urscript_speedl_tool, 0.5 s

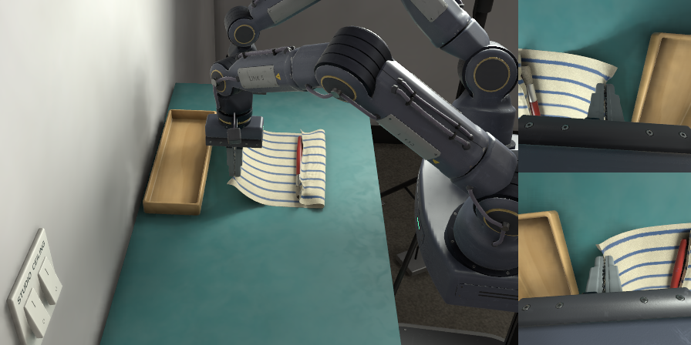R -28 860 1318, 0 100 -1, 100 0 -6, 2. L -39 860 1118, 0 100 0, -100 0 7, 2. Base. Camera 1783, 1 61 79, 100 -1 0

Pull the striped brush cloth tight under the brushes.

speedl(in_tool([-0.002, 0.171, -0.157, 0.00, 0.00, 0.00]), a=5) # right
rq_move(255) # right
speedl(in_tool([0.000, -0.169, -0.158, 0.00, 0.00, 0.00]), a=5) # left
rq_move(254) # left
set_base([0.000, 0.000, 0.000])
